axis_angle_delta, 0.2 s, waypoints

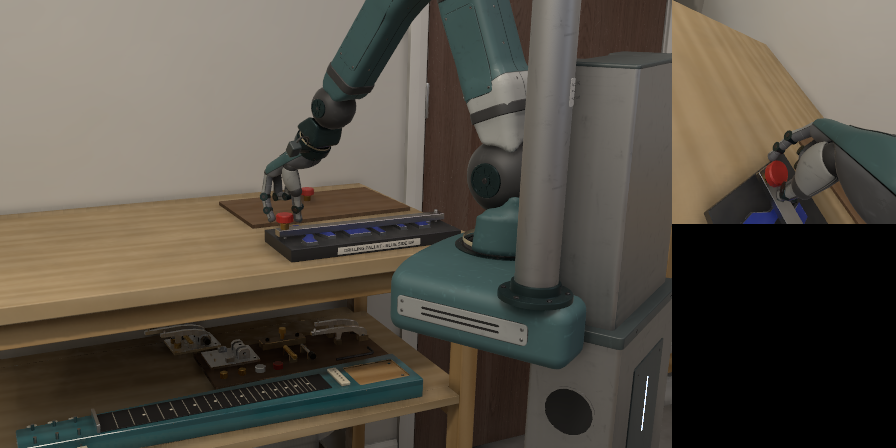R 522 -66 69, 0 0 -100, 98 -17 0, 8, tips -2 29 125, 33 60 125, 6 44 69. Base. Camera -416 1090 454, 56 -79 -26, -81 -58 1

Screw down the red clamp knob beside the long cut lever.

gripper: 0.0; thumb: 0.7 0.9 -0.1; index: -0.6 -0.9 -0.2; middle: 0.0 0.0 -0.1
base: 0.0 0.0 0.0
